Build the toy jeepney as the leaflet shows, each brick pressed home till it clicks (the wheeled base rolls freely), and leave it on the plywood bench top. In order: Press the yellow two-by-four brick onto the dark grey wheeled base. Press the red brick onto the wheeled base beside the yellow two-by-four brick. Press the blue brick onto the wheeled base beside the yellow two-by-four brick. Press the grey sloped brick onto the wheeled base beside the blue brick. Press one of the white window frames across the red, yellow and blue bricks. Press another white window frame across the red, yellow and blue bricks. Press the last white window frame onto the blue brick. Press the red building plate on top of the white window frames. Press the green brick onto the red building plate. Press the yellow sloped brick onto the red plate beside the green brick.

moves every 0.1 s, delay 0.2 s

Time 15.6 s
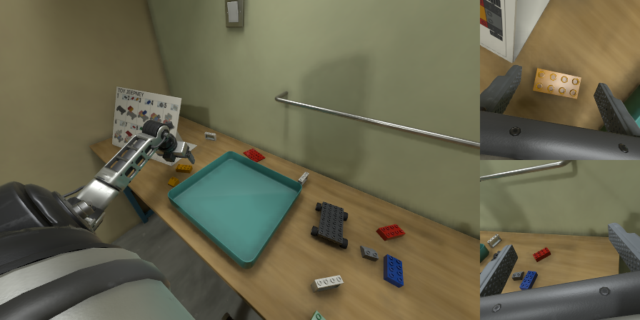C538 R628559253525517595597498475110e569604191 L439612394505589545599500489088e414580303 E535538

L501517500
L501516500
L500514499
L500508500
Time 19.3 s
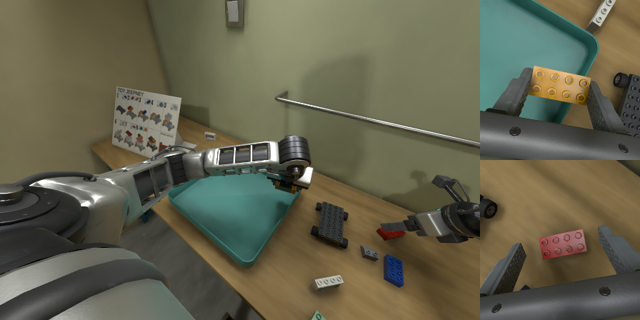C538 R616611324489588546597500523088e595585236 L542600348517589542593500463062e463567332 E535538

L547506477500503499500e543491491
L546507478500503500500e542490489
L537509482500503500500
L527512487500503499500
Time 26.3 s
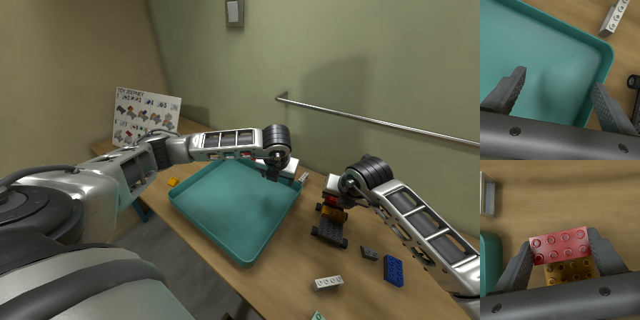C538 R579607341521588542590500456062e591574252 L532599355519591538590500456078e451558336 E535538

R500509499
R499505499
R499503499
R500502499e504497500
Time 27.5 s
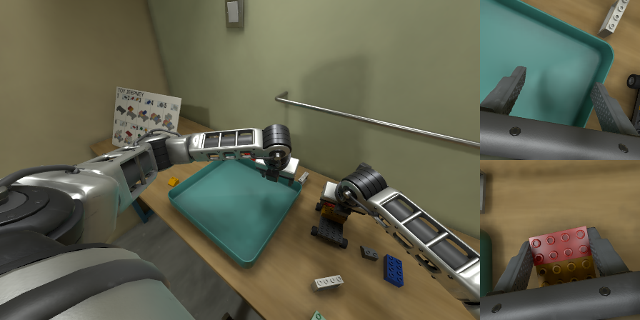C538 R579613341521588542590500456062e594572251 L532599355519590538590500456078e451558336 E535538

R499524497
R499527497495500502500
R499526497
hold
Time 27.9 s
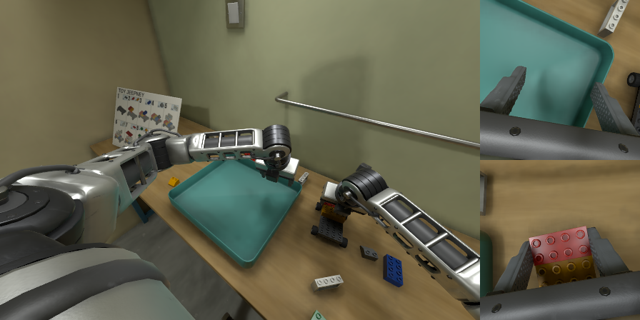C538 R579614341521588543590501456062e595573251 L533599356519590538590500456078e451559337 E535538

R498526495
hold
hold
hold
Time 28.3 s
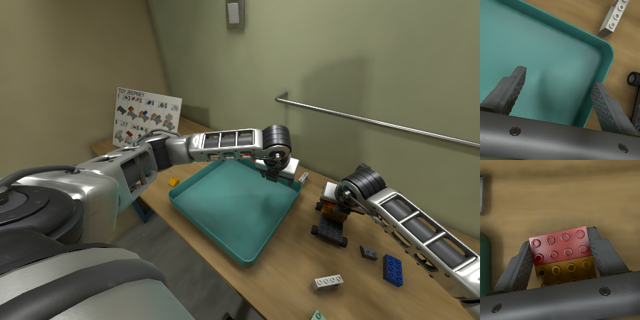C538 R580614342521588543590500456062e594572252 L533599356519590538590500456078e451559337 E535538

R498517496497500501500
R499509497499500500500
R499504498
R500501499
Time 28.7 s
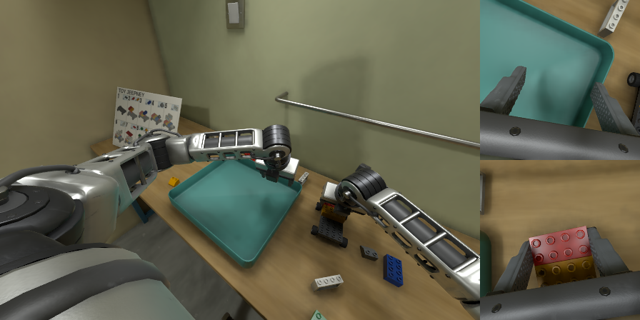C538 R579614342521588543590500456062e595572252 L532599356519590538590500456078e451559337 E535538

R500499499
R500497500
R500498501
R499500501500500500516
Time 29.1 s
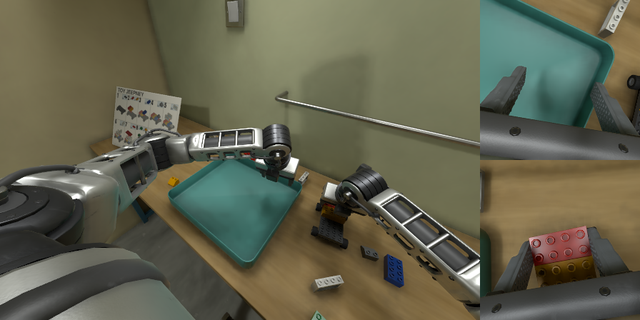C538 R579614340520588542590500456062e595572250 L532599355519591538590500456078e451558336 E535538

R500501500
hold
hold
R500499500
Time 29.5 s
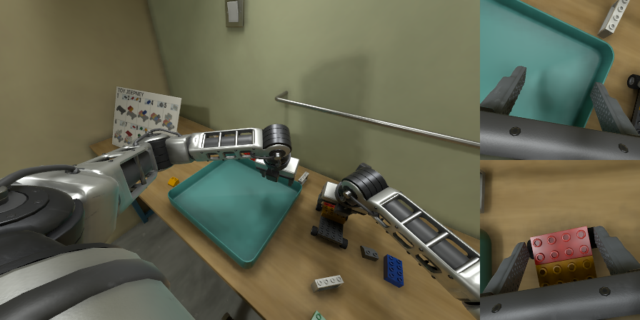C538 R579613340521588542590500456078e595572251 L532599355519591538590500456078e451558336 E535538

R500492500
R501482499 L501500499500501500509
R504470494 L507498494500504500500
R509465487 L515496488500509499500
R519475474499501500500 L522495482501514499500
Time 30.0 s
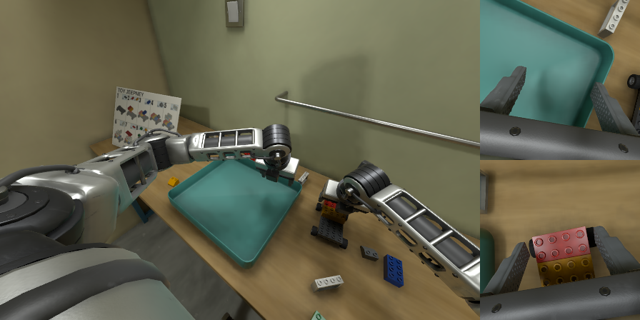C538 R579610340521588542590500456078e595571251 L532599355519591538590500455078e451558336 E535538

R528489463499502500500 L527495478501516500500
R533497457499503501500 L530495475500516500500
R533498457499503501500 L530495475500515500500
R532499457 L526496478500516500500
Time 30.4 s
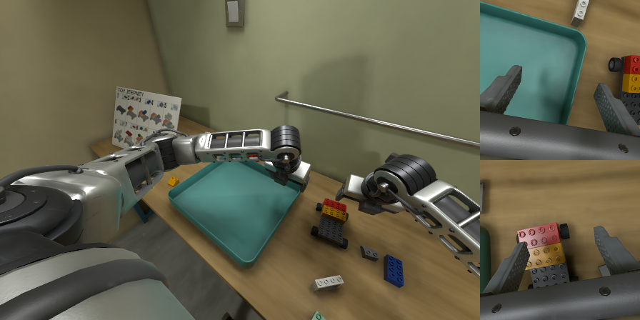C538 R587599330521589541589500455078e604568243 L542597348526590535580500440087e456559336 E535538

R532499457499502500500 L522498481500518499500
R532498457499503500500 L521500482500518499500
R532498457499503501500 L522500481500518499500
R533498457499502501500 L525500479500518499500
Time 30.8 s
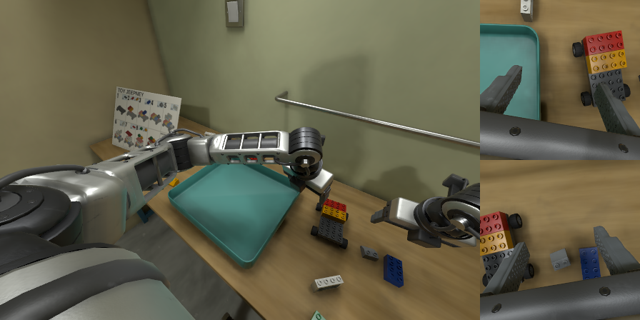C538 R601598311522589540587500451078e614567224 L553595339534590527562500422087e464559336 E535538

R532498457499502501500 L526499478501518499500
R532498458499502500500 L527499477500518499500
R532498458499503500500 L527500476500518500500
R531498459499503501500 L526501476500518500500
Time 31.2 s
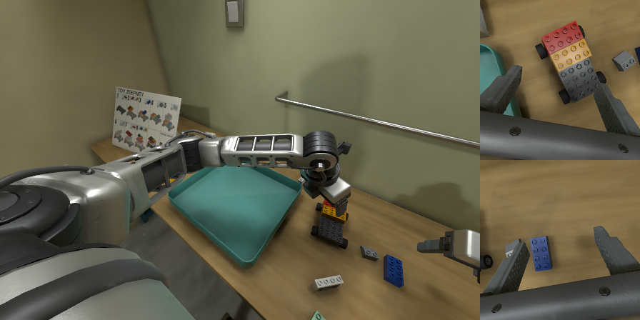C538 R616597292522590538586501448078e620562203 L564595330541589517539500408087e472559335 E535538

R529498462499502501500 L526500476500518499500
R522498470499501500500 L526500477500518499500
R515499480499501500500 L525500478500518499500
R508500490 L521502480500518499500
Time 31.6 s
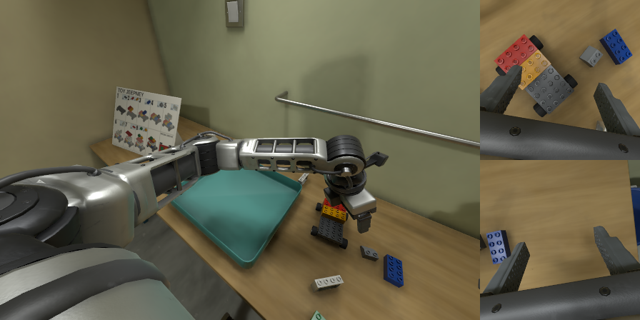C538 R629596275523590536584501445078e620551183 L576595320545589505512499401087e482558333 E535538

L519504482500518499500
R500500500 L521508481500517499500
L523512479500516499500
L523516478500516500500
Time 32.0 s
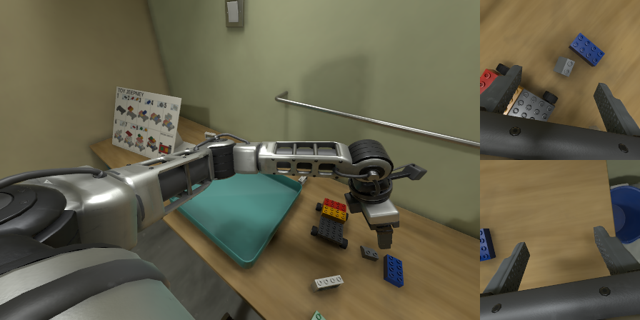C538 R634596269523591535583500445078e619547178 L586596311545589492485499401087e491558329 E535538

L522519479500517500500
L520520481500517499500
L517519483500516499500
L511518489500511499500
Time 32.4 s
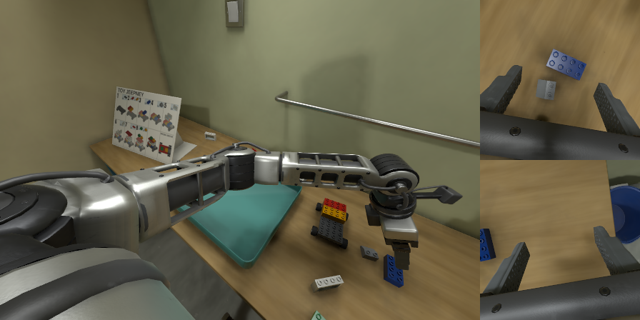C538 R634596269523591535583500444078e619547178 L596603302542589481460499408087e501559322 E535538

L506516494500505499500
L502510498500502500500
hold
hold
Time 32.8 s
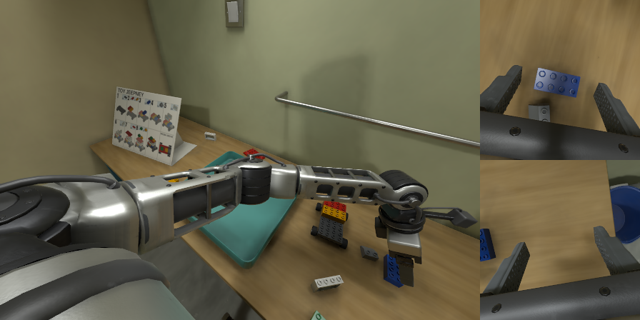C538 R634596269523591535583500444078e619547178 L601611297539588474446500416087e507561316 E535538

hold
L499506501
L499513501
L499518500
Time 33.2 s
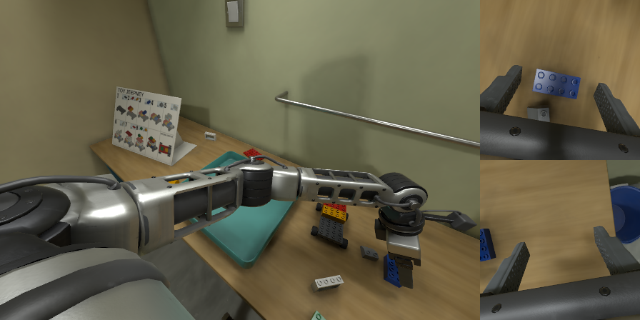C538 R634596269523591535583500444078e619547178 L601611297539588474445500417087e508561315 E535538

L500518499
L500517500
L500514500
L500508500
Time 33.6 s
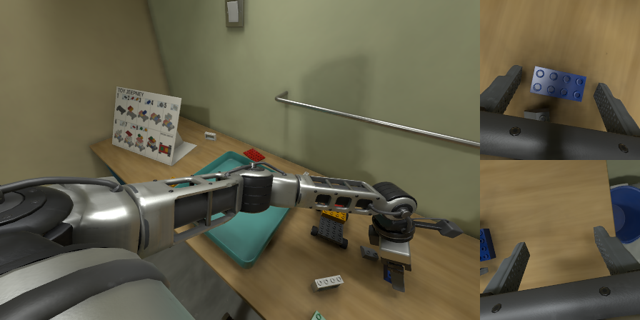C538 R634596269523591535583500444078e619547178 L601619297539588474445499416087e508564314 E535538

L500502500
hold
L500500500501500500460
L500500500501500500460
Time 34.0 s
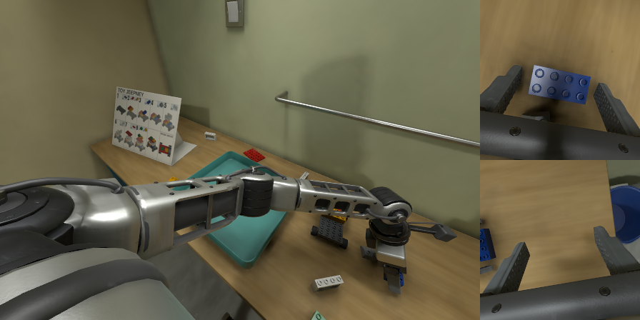C538 R634596269523591535583500444078e619547178 L601622297539588474445499416087e508565312 E535538

L500500500500500500460
L500500500500500500490
L500499500500499500490
L500491500500500500490
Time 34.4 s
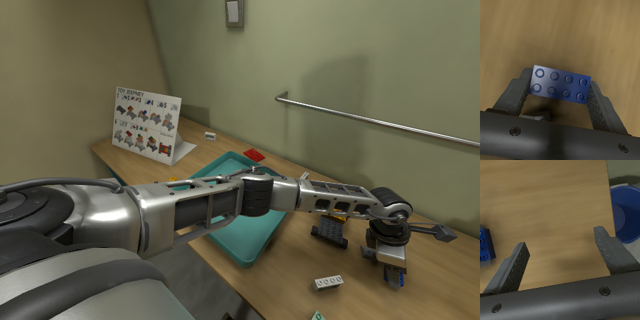C538 R634596269523591535583500444078e619547178 L601622297539588474445500416062e508565313 E535538

L500482501500500500500
L499475501500498500500
L497472502500495500500
L497476504500489500500
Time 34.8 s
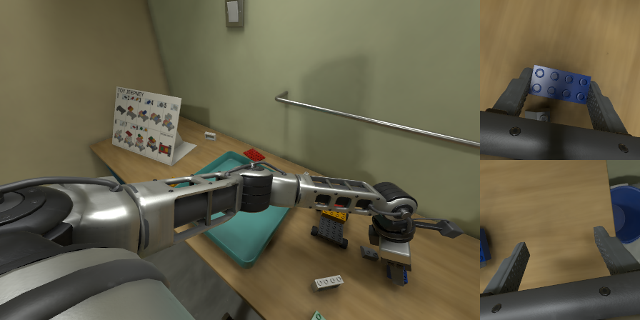C538 R634596269523591535583500444078e619547178 L601617297539588475446500416062e508564314 E535538

L497482506499484500500
L496485507499482500500
L495484507500482500500
L494484507500482500500
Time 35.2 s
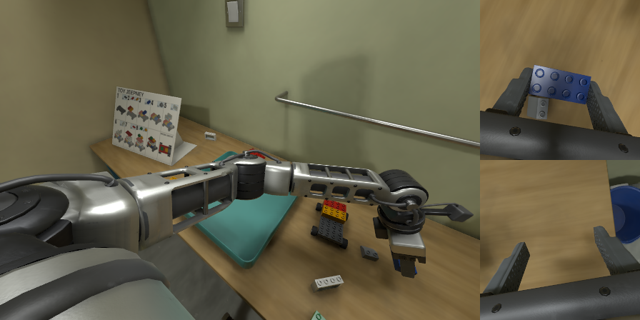C538 R634596269523591535583500444078e619547178 L599607299543588482462500407062e505560319 E535538

L493485508500481500500
L492488510500481500500e494500505
L491489510500481500500
L490492510500481500500
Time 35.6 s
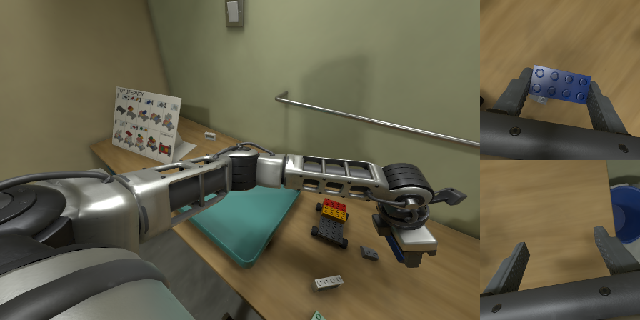C538 R634596269523591535583500444078e619547178 L597600302547588495489500401062e501558322 E535538

L490493511500482500500
L489496512500482500500
L488497512500481500500
L487499512500481501500
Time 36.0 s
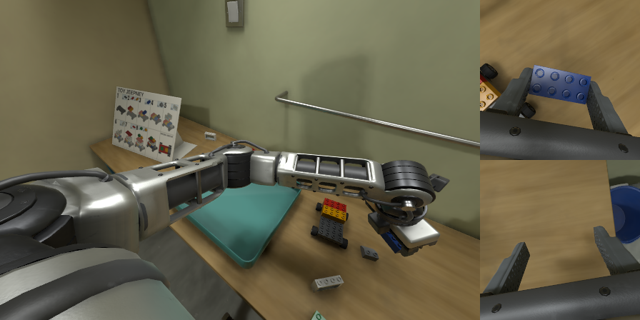C538 R634596269523591535583500444078e619547178 L592597307547588508517500401062e499558324 E535538

L486500513500481501500
L485500514500481500500
L485500514500482500500
L485501513500482500500
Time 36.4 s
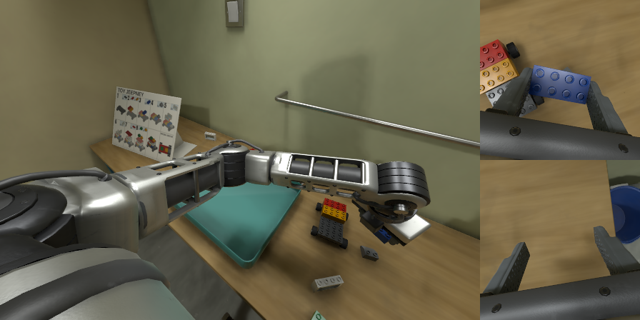C538 R634596269523591535583500444078e619547178 L586596312542588521545500410062e497558326 E535538

L485501513500481500500
L486501513500481500500
L486503512500482500500
L485506512500482500500
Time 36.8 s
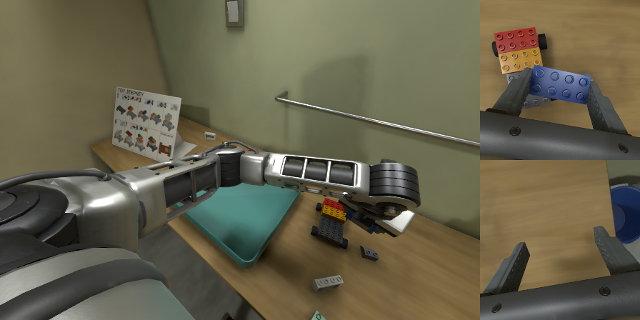C538 R634596269523591535583500444078e619547178 L579596318535588532568500426062e494560326 E535538

L485508512500482501500e497500502
L487511511500484501500e498496503
L490514509500486500500e498500501
L494517505500492500500
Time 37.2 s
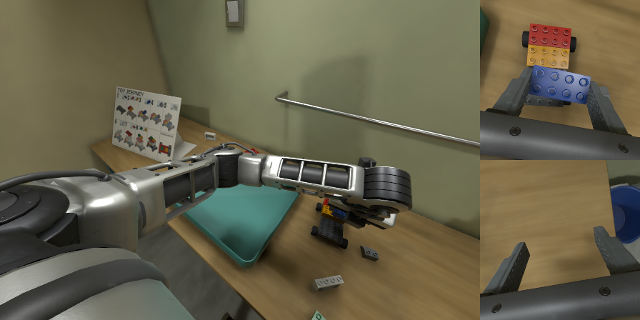C538 R634595269523591535583500444078e620547178 L573599323525588540585500447062e493561327 E535538

L497518501
L499512500
hold
hold
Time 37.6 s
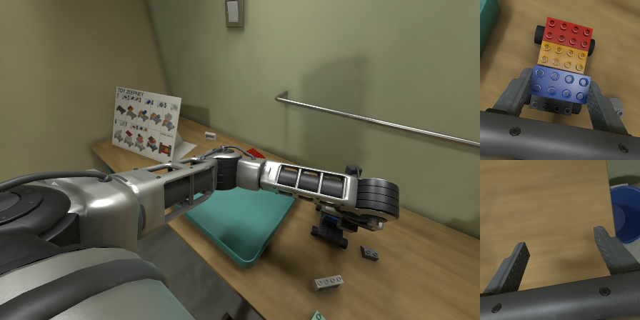C538 R634596269523591535583500444078e619547178 L571606325520588543590500456062e492562326 E535538

hold
L501505500
L501510501
L500513501500501500500
L500512501
